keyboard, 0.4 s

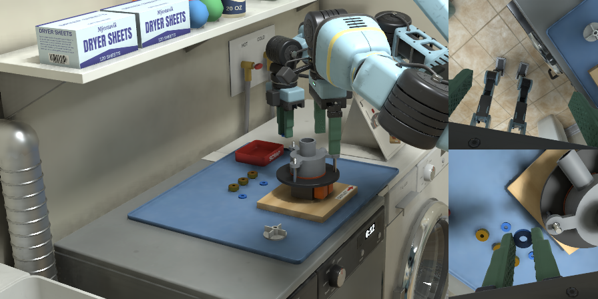R 127 633 1801, 0 100 0, 46 0 -89, 20. L 174 488 1344, 0 100 0, -10 0 100, 110. Base. Camera 794, -2 35 94, 100 5 0

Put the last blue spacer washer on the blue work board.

R> a22 f73 w44 q1 x20
